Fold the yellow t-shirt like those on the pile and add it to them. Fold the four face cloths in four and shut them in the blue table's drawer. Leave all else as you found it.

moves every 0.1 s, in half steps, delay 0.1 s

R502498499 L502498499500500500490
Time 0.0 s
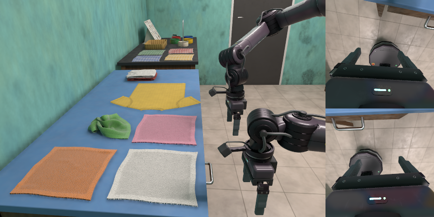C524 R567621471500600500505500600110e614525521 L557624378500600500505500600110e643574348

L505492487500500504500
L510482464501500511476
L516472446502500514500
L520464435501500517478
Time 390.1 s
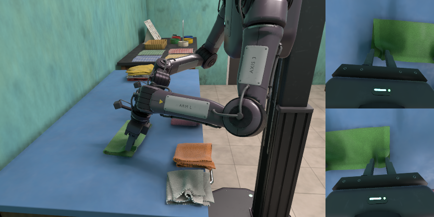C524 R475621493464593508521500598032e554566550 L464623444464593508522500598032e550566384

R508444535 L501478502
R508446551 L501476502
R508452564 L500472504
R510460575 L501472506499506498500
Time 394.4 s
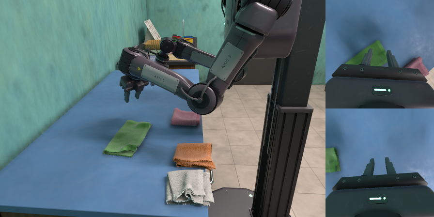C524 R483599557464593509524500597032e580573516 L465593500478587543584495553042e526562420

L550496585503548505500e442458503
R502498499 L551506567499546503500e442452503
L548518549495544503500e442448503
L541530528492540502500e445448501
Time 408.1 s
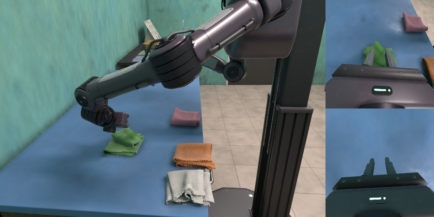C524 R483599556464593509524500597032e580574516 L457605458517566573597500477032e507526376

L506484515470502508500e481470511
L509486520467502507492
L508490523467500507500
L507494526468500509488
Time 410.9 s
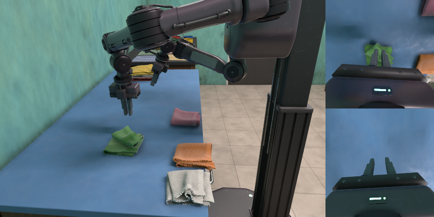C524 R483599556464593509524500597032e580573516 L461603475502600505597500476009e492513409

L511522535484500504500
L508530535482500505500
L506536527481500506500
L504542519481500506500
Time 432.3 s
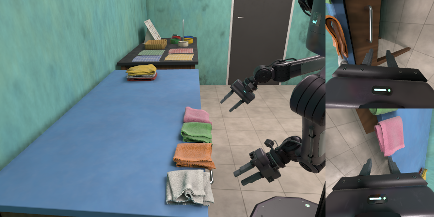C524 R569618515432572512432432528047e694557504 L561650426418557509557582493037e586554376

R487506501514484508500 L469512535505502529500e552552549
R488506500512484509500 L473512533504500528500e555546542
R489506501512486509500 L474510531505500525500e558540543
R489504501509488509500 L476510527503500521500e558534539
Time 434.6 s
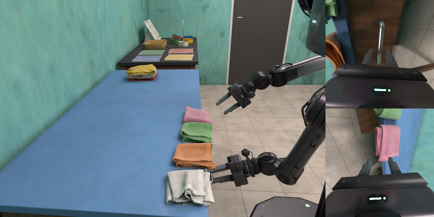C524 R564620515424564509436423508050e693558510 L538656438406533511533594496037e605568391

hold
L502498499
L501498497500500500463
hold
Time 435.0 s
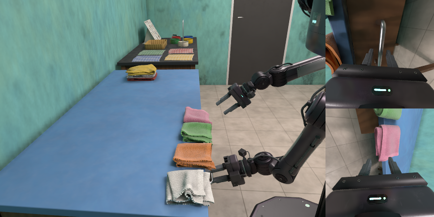C524 R564620515424564509436423508050e693558510 L537656438407534511534594496037e605568390

hold
hold
hold
hold
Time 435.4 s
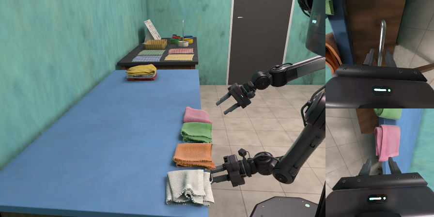C524 R564620515424564509436423508050e693558510 L536656438407534511534594496017e605568390

hold
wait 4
L502496499
L506496499
L511496499
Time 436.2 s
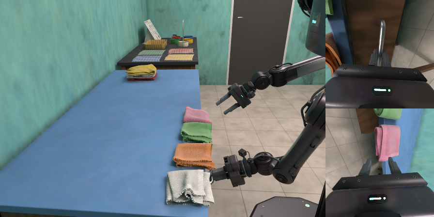C524 R564620515424564509436423508050e693558510 L537656438407534511534594496012e605568390

L515496498
L517496498
L517496498
L517496498
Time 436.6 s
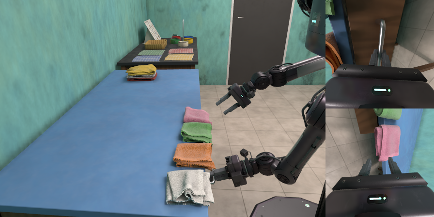C524 R564620515424564509436423508050e693558510 L539656437407534511534594496012e605568390

L517496498
L517496498
L517496498
L517496498
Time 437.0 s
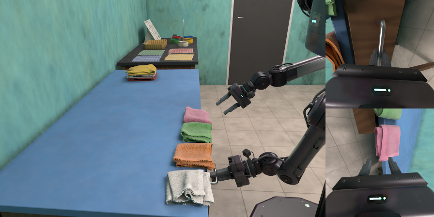C524 R564620515424564509436423508050e693558510 L541656437407534511534594496012e606569389

L517496498
L517496498
L517496498
L517496498
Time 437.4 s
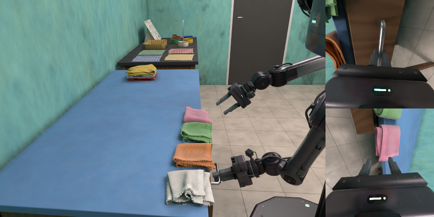C524 R564620515424564509436423508050e693558510 L544656437407534511534594496012e607569389

L517496498
L517496498
L517496498
L517496498
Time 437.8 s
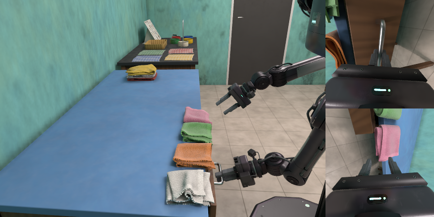C524 R564620515424564509436423508050e693558510 L546656437407534511534594496012e608569389

L517496498
L519496497
L517496498
L517496498
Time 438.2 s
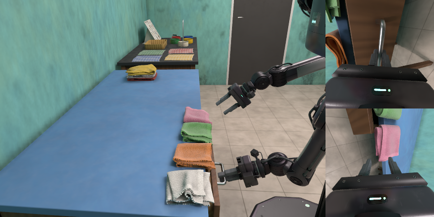C524 R564620515424564509436423508050e693558510 L549656436407534511534594496012e609570388

L517496498
L517496498
L517496498
L517496498
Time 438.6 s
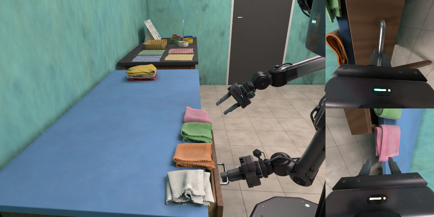C524 R564620515424564509436423508050e693558510 L551656436407534511534594496012e610570388

L517496498
L517496498
L517496498
L517496498
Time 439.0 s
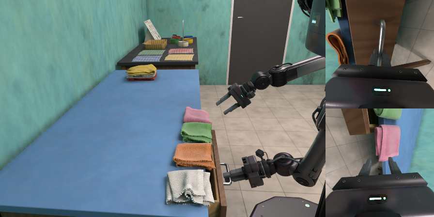C524 R564620515424564509436423508050e693558510 L554656436407534511534594496012e611570388

L517496498
L517496498
L517496498
L517496498
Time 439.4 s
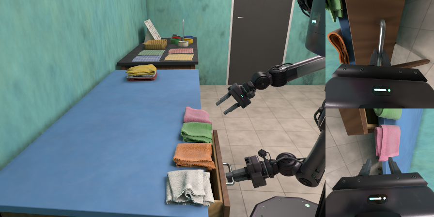C524 R564620515424564509436423508050e693558510 L556656435407534511534594496012e613571388

L519496497
L517496498
L512496498
hold
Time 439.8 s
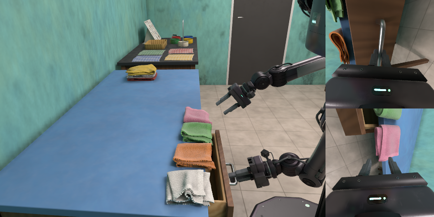C524 R564620515424564509436423508050e693558510 L558656435407534511534594496012e614571388

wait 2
L508496498
L512496498
L516496496499500498500
L517496498
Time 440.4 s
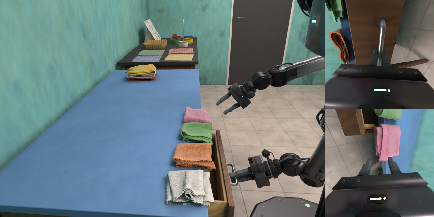C524 R564620515424564509436423508050e693558510 L559656435407534511534594496012e614571387

L517496498499500498500
L517496498498500497500
L519496497
L517496498498500497500
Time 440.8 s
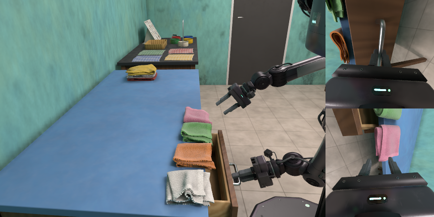C524 R564620515424564509436423508050e693558510 L562657435408537511536593496012e614571386

L519496497
L517496498499500498500
L517496498498500497500
L519496497
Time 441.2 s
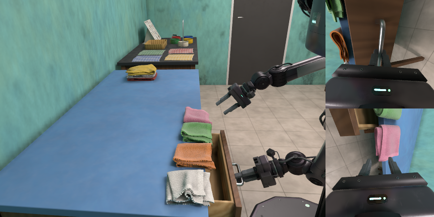C524 R564620515424564509436423508050e693558510 L564657434408538511538592496012e614571385

L519496497498500497500
L517496498
L516496496499500498500
L519496497498500497500
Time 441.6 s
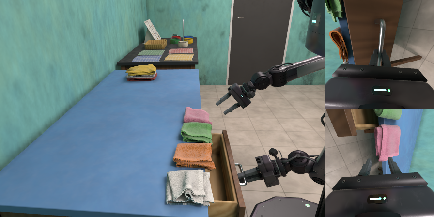C524 R564620515424564509436423508050e693558510 L567657434409540511540592496012e615571384

L519496497
L516496496498500497500
L516496496
L518496495498500497500
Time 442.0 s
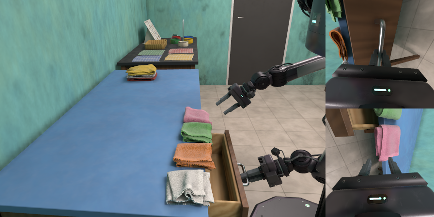C524 R564620515424564509436423508050e693558510 L570657434410543511542590495012e615571382

L519496497
L519496497499500498500
L518496495498500497500
L518496495
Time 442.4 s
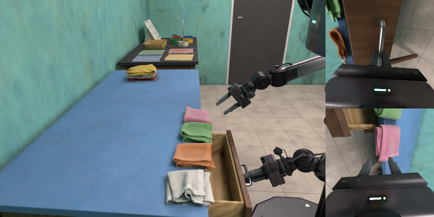C524 R564620515424564509436423508050e693558510 L572657434411544511544590495012e615571381

L516496496498500497500
L516496496
L516496496498500497500
L518496495
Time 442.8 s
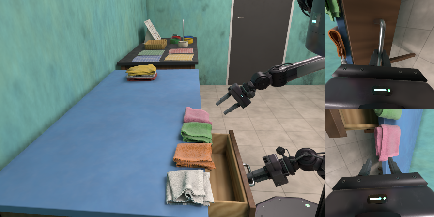C524 R564620515424564509436423508050e693558511 L575657433412546511546589495012e615571380

L518496495498500497500
L518496495
L518496495
L518496495498500497500
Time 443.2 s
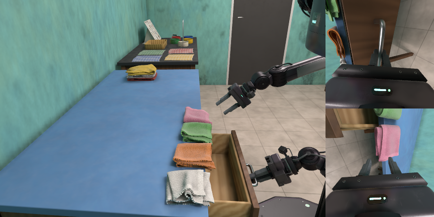C524 R564620515424564509436423508050e693558510 L577657433413548511548588495012e616571380

L518496495
L518496495498500497500
L518496495
L518496495
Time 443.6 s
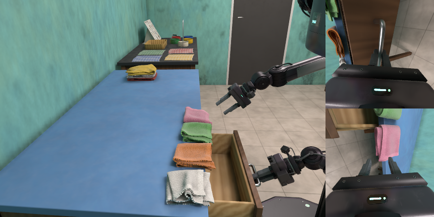C524 R564620515424564509436423508050e693558510 L580657433414550511550587495012e617571379

L518498495497498499500
L519498497
L519498497
L518498495498500497500
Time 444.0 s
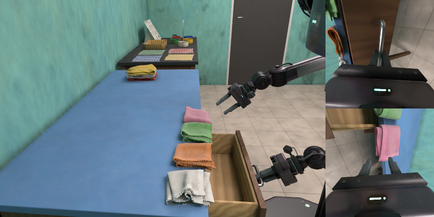C524 R564620515424564509436423508050e693558510 L582657432414550510550586495012e618571379

L518498495
L518498495498500497500
L519498497
L519498497498500497500
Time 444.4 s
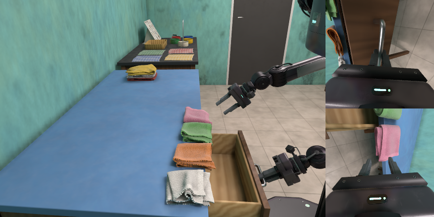C524 R564620515424564509436423508050e693558510 L585657432415552510552585494012e619571378

L519498497
L519500497498500497500
L519500497498500497500
L519500497497500495500
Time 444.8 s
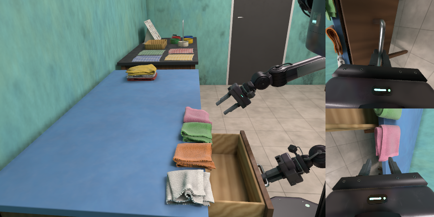C524 R564620515424564509436423508050e693558510 L587657432416553510553585494012e620571378

L519500497
L519500497498500497500
L519500497497500495500
L519500497
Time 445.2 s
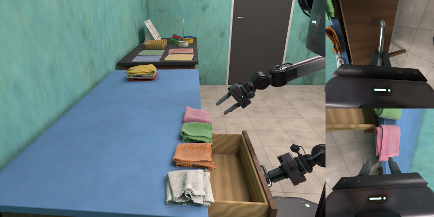C524 R564620515424564509436423508050e693558510 L590657432417555510555583494012e620571377

L519500497498500497500
L520500496498500497500
L520500496497500495500
L519500497497500495500
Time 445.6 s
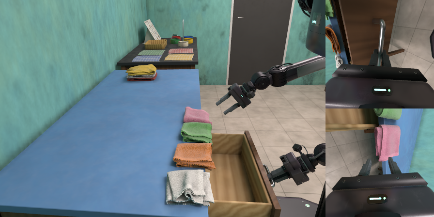C524 R564620515424564509436423508050e693558510 L593657431418557509556582494012e621571377

L519500497
L520500496500500496500
L520500496499500494500
L519500497
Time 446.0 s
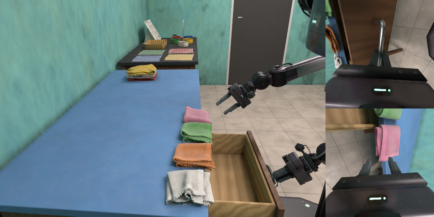C524 R564620515424564509436423508050e693558510 L595657431420559509558581494012e622571376

L519500497498500497500
L519502497498500497500
L520502496499500494500
L520502496
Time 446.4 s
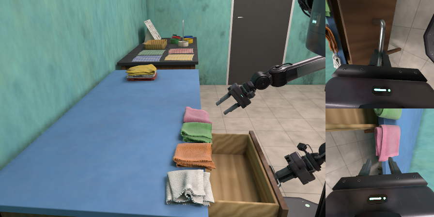C524 R564620515424564509436423508050e693558510 L598657431421560509560580494012e622571375

L519502497497500495500
L519502497
L520502496499502494500
L520502496
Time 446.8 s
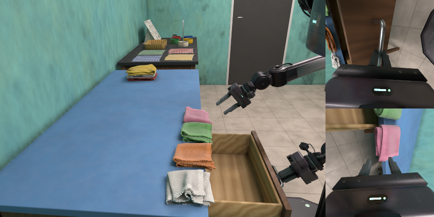C524 R564620515424564509436423508050e693558510 L600658430422562509562579494012e623571375

L520502496498500497500
L520502496497500495500
L520502496
L514502497
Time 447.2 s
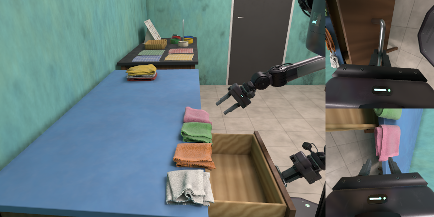C524 R564620515424564509436423508050e693558510 L603658430424564509564577493012e624571374

L510502497498500497500
hold
hold
L507502496499500498522e510500492
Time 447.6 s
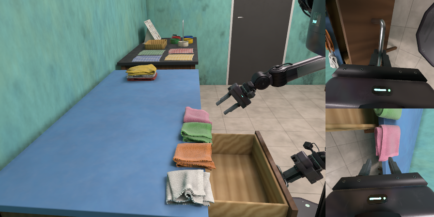C524 R564620515424564509436423508050e693558510 L604658430424564509564576493012e624571374

hold
hold
hold
hold
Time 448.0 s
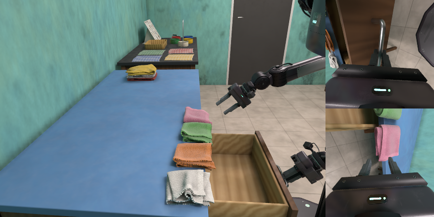C524 R564620515424564509436423508050e693558510 L604658430424565509564576493014e625571373

L504500500
hold
hold
L504498500499502498500
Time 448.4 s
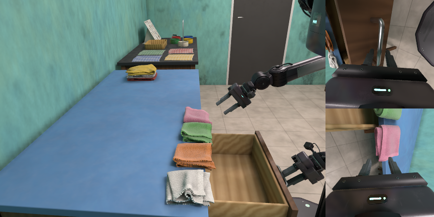C524 R564620515424564509436423508050e693558510 L604658430424565508565576493034e625571373

L511488499498502492500e501492477
L516480496498500483500e504486461
L521476493498500480500e504484454
L518472492498500480500e506482453
